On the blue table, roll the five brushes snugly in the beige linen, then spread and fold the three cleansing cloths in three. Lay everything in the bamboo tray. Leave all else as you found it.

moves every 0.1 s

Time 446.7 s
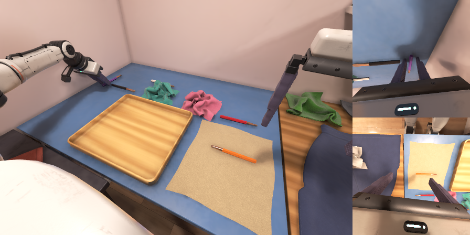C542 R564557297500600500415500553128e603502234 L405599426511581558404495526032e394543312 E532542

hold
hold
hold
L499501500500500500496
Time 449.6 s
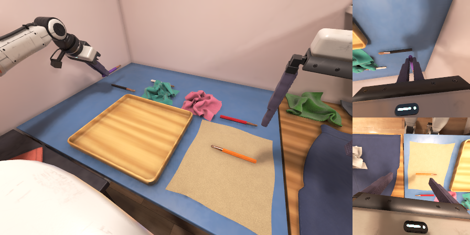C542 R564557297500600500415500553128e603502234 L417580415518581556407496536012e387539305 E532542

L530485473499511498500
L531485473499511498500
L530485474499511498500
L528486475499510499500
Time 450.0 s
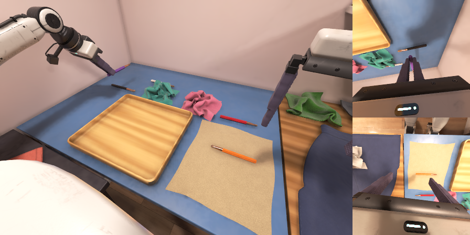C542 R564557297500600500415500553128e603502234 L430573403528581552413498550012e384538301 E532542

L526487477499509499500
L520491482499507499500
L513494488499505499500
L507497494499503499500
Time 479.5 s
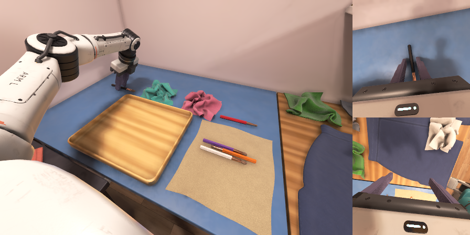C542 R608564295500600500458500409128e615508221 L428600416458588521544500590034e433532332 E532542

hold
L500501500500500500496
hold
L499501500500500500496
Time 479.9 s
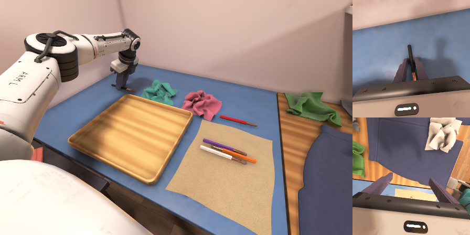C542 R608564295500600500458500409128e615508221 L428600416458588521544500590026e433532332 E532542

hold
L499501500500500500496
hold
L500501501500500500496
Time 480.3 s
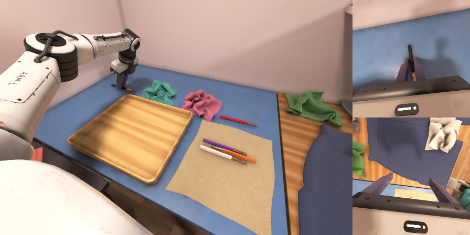C542 R608564295500600500458500409128e615508221 L428600416458588521544500590018e433532332 E532542

hold
L500501501500500500496
hold
L500501500
hold
L500501500500500500497
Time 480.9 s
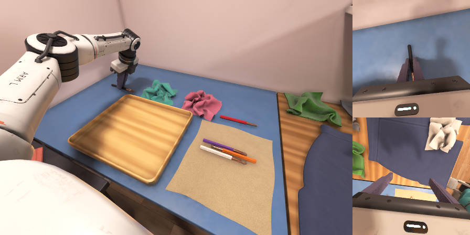C542 R608564295500600500458500409128e615508221 L428600416458588521544500590012e433532332 E532542

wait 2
L500496499
L501490498e499491499
L501481497
L502476497
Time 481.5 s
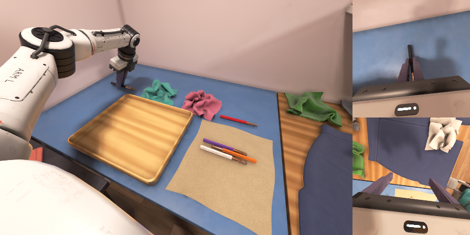C542 R608564295500600500458500409128e615508221 L428595416458588521544500590012e432528331 E532542

L502473496
L503472495
L505472492
L509476489
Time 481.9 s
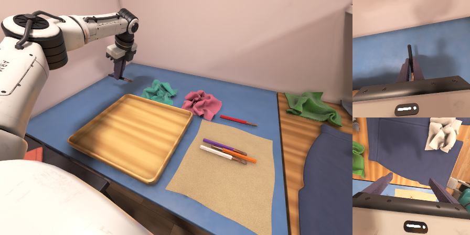C542 R608564295500600500458500409128e615508221 L430583413458588521544500590012e430523329 E532542

L517483484
L525489478e495487496
L531494473
L535497470
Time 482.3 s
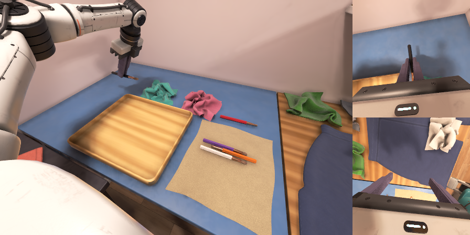C542 R608564295500600500458500409128e615508221 L440577404457588521544500590012e427518327 E532542

L536499469
L537499469499499499500
L538500469e510492500
L537500468
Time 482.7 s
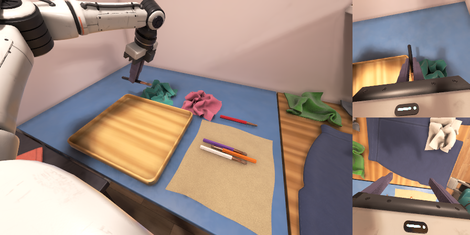C542 R608564295500600500458500409128e615508221 L456577390458588521543499590012e428515327 E532542

L537499468
L537500469
L537500469e520493502
L537499468e522492501
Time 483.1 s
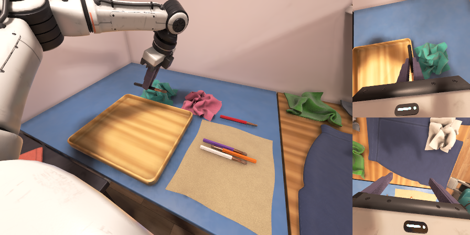C542 R608564295500600500458500409128e615508221 L473577376458588521543500590012e435513327 E532542

L537498468e524494501
L537500469499499500500e526496500
L537500469e528495499
L537499469e529494498
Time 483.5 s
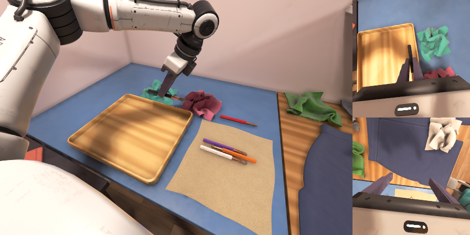C542 R608564295500600500458500409128e615508221 L490576362457588520542500591012e447510327 E532542

L536499469e531489494
L536500469e533488491
L537499469
L537499469
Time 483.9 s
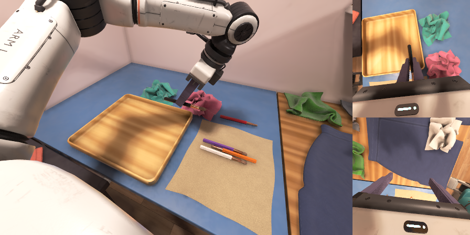C542 R608564295500600500458500409128e615508221 L506575348457588520542500591012e461506324 E532542

L536500469e534498490
L535500470e535491484
L533503472e533493483
L531507475e530502487
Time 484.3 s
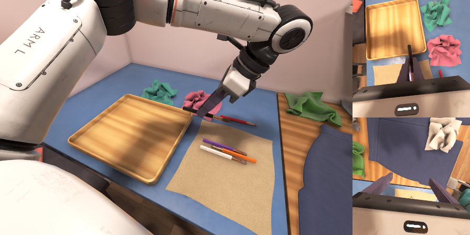C542 R608564295500600500458500409128e615508221 L522576335457588520542500591012e476504318 E532542

L527511479e527508490
L525513481e524508490
R500500500 L523514481
L522515482
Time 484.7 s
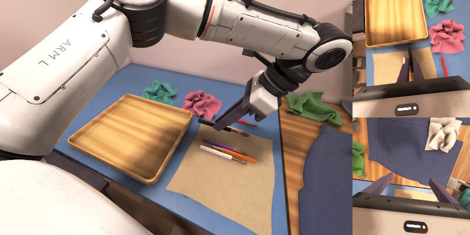C542 R608564295500600500458500409128e615508221 L533581326457588520542500591012e488508313 E532542

L521516484
L519515485
L515514488
L510514493
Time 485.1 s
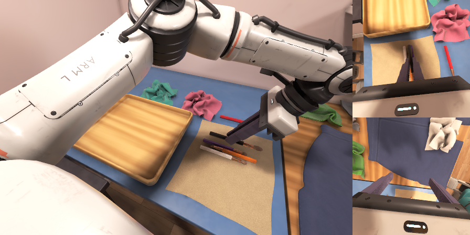C542 R608564295500600500458500409128e615508221 L541588319457588520542500591012e497513310 E532542

L505514497
L502513498
L501512499
L500511500e502502499
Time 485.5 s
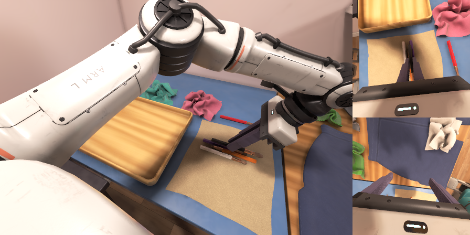C542 R608564295500600500458500409128e615508221 L543594318457588520542500591012e499517309 E532542

L500509501
L500506500
hold
hold
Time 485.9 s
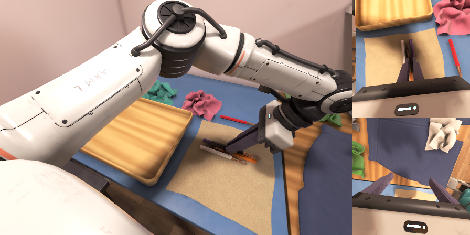C542 R608564295500600500458500409128e615508221 L543597318457588520542500591012e499517309 E532542

hold
L500500500500499500514
hold
hold
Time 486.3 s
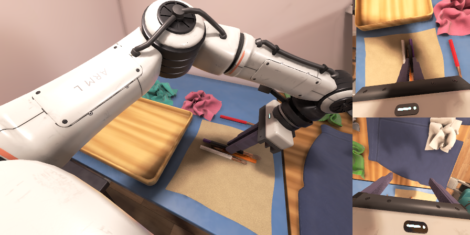C542 R608564295500600500458500409128e615508221 L543597319457588519542500591012e499517309 E532542

hold
hold
hold
hold
hold
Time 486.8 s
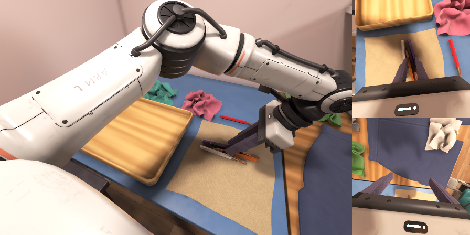C542 R608564295500600500458500409128e615508221 L543597319457588519542500591026e499517309 E532542

L500496500
L500491500
L500485501
L500481503500500499500
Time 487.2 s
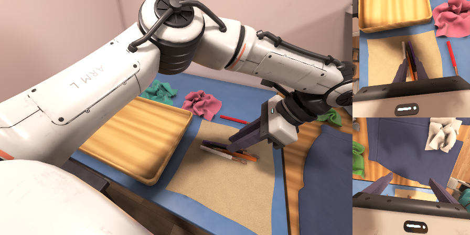C542 R608564295500600500458500409128e615508221 L543592319458588519542500591026e499516309 E532542

L501481508499500497500
L502485515498500495503
L504492524497499493500
L504499531495499490504e483499514
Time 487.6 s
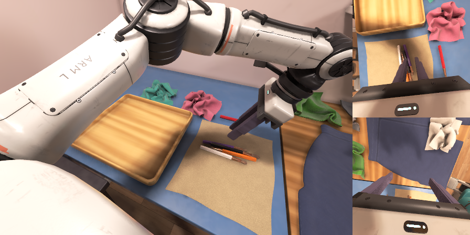C542 R608564295500600500458500409128e615508221 L544587327466593515541500591026e494513312 E532542

L505503535494499488500
L506503537495499487500
L506504538495499487500
L506503538495499488504
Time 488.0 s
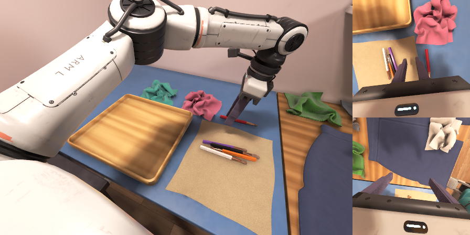C542 R608564295500600500458500409128e615508221 L546588343484598507540500592034e485516319 E532542

L505503536495499488500
L505503532496500489500
L504502525497500491500
L503501516498499494500
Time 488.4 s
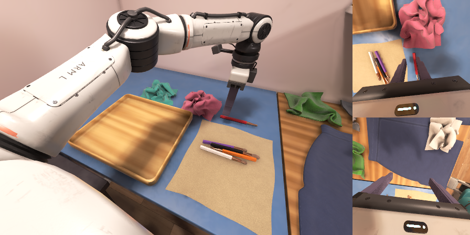C542 R608564295500600500458500409128e615508221 L548589356499600500539501592034e482521323 E532542

L502500509
L501500503
hold
hold
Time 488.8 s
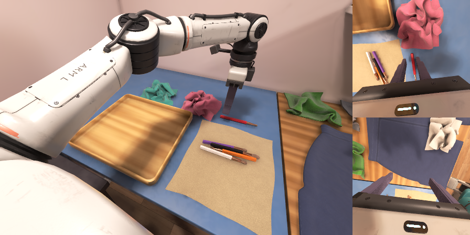C542 R608564295500600500458500409128e615508221 L548589357500600500538500592034e482522323 E532542

L500502500
L500505500e499500500
L500510501500501500500e500501500
L500512501
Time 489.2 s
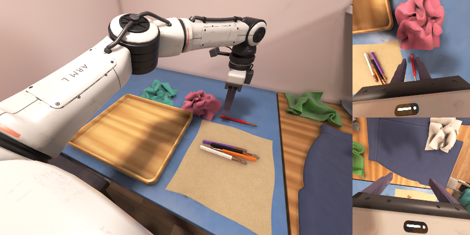C542 R608564295500600500458500409128e615508221 L549592358500600500539500592034e482523323 E532542

L500514501
L500516501
L500516501
L500513501
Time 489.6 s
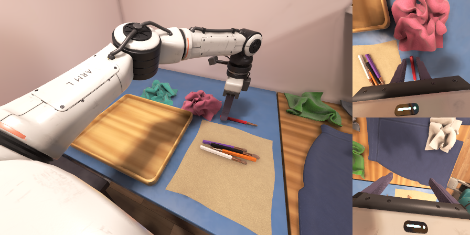C542 R608564295500600500458500409128e615508221 L548599358500600500539500592034e482526324 E532542

L500510501
L500507501
hold
hold
L500501500500500500496
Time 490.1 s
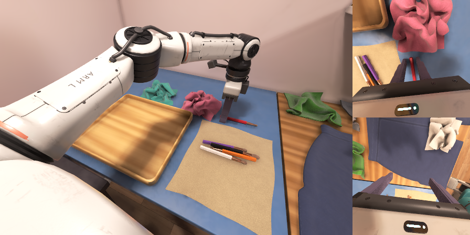C542 R608564295500600500458500409128e615508221 L549601358500600500539500592034e482528324 E532542

hold
hold
hold
L500502500500500500496
hold
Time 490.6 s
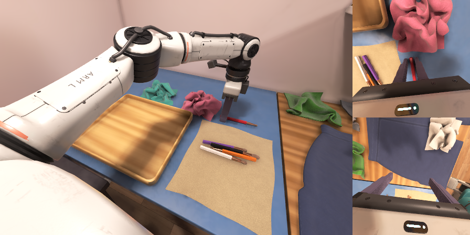C542 R608564295500600500458500409128e615508221 L548601358500600500539500592026e482528324 E532542

L500501500500500500496
hold
L500501500500500500496
hold
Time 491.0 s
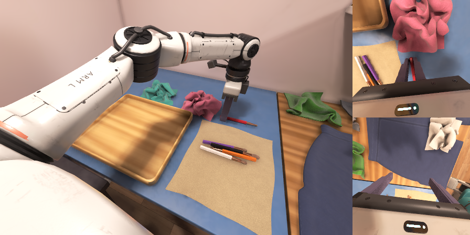C542 R608564295500600500458500409128e615508221 L548601358500600500539500592018e482528324 E532542

L500501500500500500496
hold
L500501500500500500497
hold
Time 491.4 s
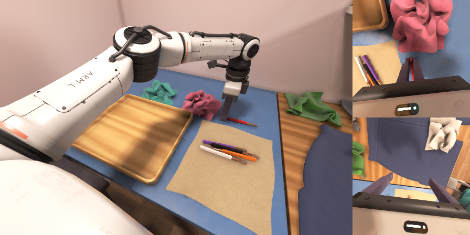C542 R608564295500600500458500409128e615508221 L548601358500600500539500592013e482528324 E532542

L500501500500500500497
L500501500500500500497
L500501500500500500497
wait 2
L500497499
L499492498
L498484497
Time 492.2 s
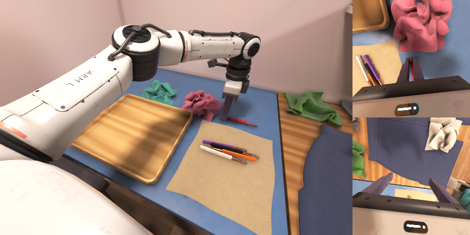C542 R608564295500600500458500409128e615508221 L548599358500600500539500592012e481527324 E532542

L496480495
L494480492e490484501
L492481488
L488486482
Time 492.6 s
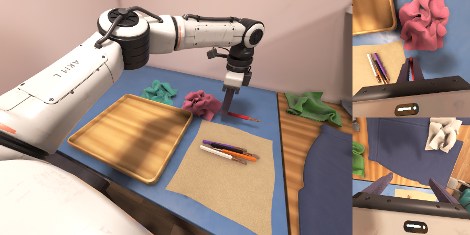C542 R608564295500600500458500409128e615508221 L546591354500600501539499592012e476520325 E532542

L483492476
L481496472
L480498470499501500500e474487503
L480499469e476488502
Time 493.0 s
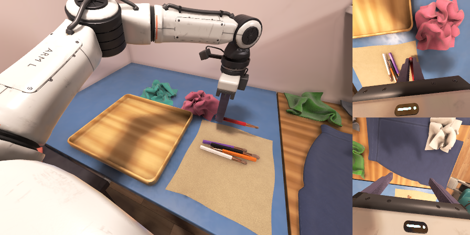C542 R608564295500600500458500409128e615508221 L538588342501600501540499592012e464515327 E532542

L480499469
L481499470
L481500472
L484503477
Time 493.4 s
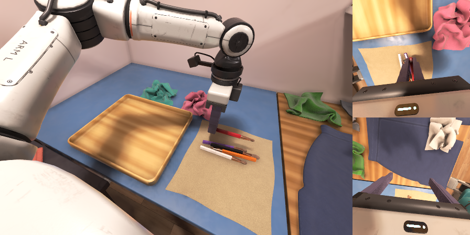C542 R608564295500600500458500409128e615508221 L529588329501600501540499592012e454512328 E532542

L489505482
L493508489e497498499
L496510494e499500500
L497511496
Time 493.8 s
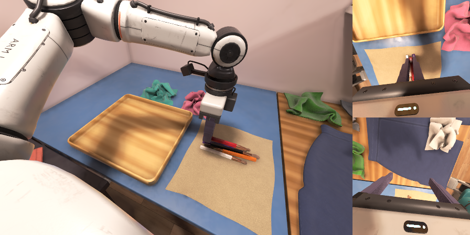C542 R608564295500600500458500409128e615508221 L525592324500600500540500592012e451511328 E532542

L498512497
L498511497
L499510498
L499508498
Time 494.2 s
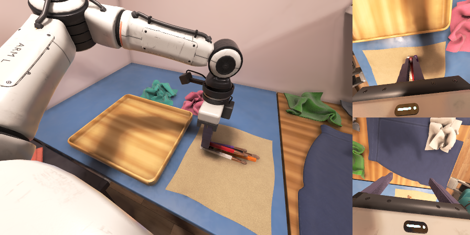C542 R608564295500600500458500409128e615508221 L525596322500600500540500592012e451514329 E532542

L499506499
hold
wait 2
L500500500500500500514
hold
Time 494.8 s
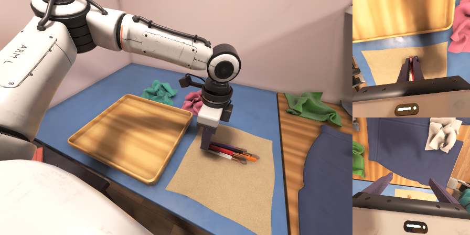C542 R608564295500600500458500409128e615508221 L524598322500600500540500592012e451514329 E532542

hold
hold
hold
hold
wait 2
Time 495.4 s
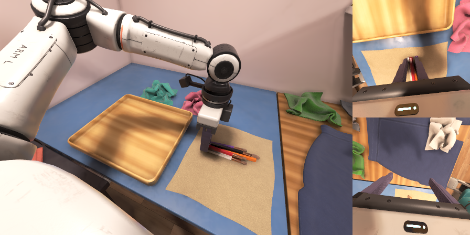C542 R608564295500600500458500409128e615508221 L524598322500600500540500592026e451514329 E532542

R497502503500500500497 L500497500
R492503507500500500481 L500493500
R487505512 L500489500
R484507515500500500466 L500487500
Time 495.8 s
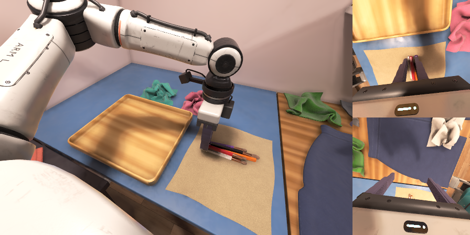C542 R603566299500600500458500409105e613509224 L524594322500600500540500592026e451513329 E532542

R482509518 L501486501
R480510519500500500488 L502486503
R479512519 L504489506e503494497
R479514519501500500491 L506494509
